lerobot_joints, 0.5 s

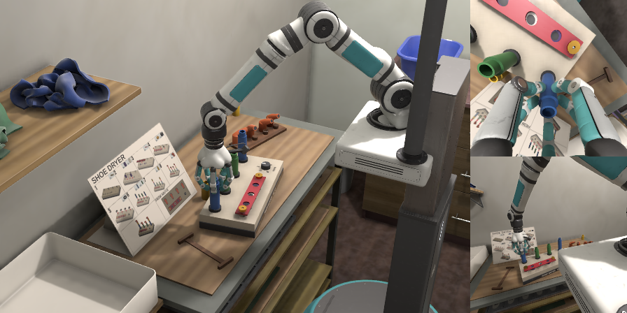R joints -39 41 96 1 44 -39, 499 362 158, -1 0 -100, 22 97 0, 31, tips 0 -22 146, 20 -6 146, 13 19 147, -15 20 146, -23 -7 145. Torso joints 788. Base. Camera -364 1903 1370, 39 -75 -53, -89 -46 0
{"j1.pos": -39.1, "j2.pos": 40.7, "j3.pos": 95.7, "j4.pos": 0.9, "j5.pos": 43.7, "j6.pos": -38.7, "grip.pos": 19, "thumb_x.pos": 0.0, "thumb_y.pos": -21.9, "thumb_z.pos": 145.7, "index_x.pos": 20.1, "index_y.pos": -6.1, "index_z.pos": 145.8, "middle_x.pos": 13.1, "middle_y.pos": 19.1, "middle_z.pos": 146.6, "ring_x.pos": -15.1, "ring_y.pos": 19.9, "ring_z.pos": 145.5, "little_x.pos": -23.3, "little_y.pos": -6.6, "little_z.pos": 145.4, "t1.pos": 787.8, "forward.pos": 0.0, "left.pos": 0.0, "turn_left.pos": 0.0}

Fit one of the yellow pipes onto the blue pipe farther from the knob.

{"j1.pos": -36.9, "j2.pos": 35.6, "j3.pos": 95.3, "j4.pos": 0.8, "j5.pos": 49.3, "j6.pos": -38.4, "grip.pos": 26, "thumb_x.pos": 0.0, "thumb_y.pos": -27.5, "thumb_z.pos": 146.2, "index_x.pos": 26.8, "index_y.pos": -8.2, "index_z.pos": 146.3, "middle_x.pos": 17.2, "middle_y.pos": 23.1, "middle_z.pos": 146.1, "ring_x.pos": -17.0, "ring_y.pos": 23.0, "ring_z.pos": 146.5, "little_x.pos": -27.1, "little_y.pos": -8.7, "little_z.pos": 146.5, "t1.pos": 787.8, "forward.pos": 0.0, "left.pos": -0.1, "turn_left.pos": 0.0}
